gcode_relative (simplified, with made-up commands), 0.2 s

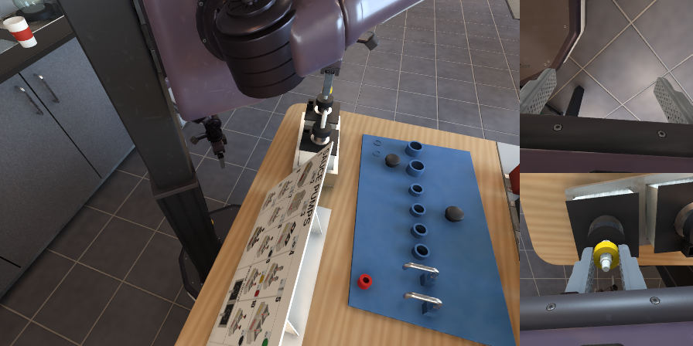R 370 45 999, 0 0 -100, -60 -80 0, 26. L 60 331 543, 0 0 -100, 0 100 0, 110. Base. Camera -48 -532 1478, 20 59 -78, 93 -36 -3

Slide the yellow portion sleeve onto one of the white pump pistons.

T1 G91 G1 X0.3 Y-0.1 Z-14.9 A0.0 B0.0 C0.0 S21.1
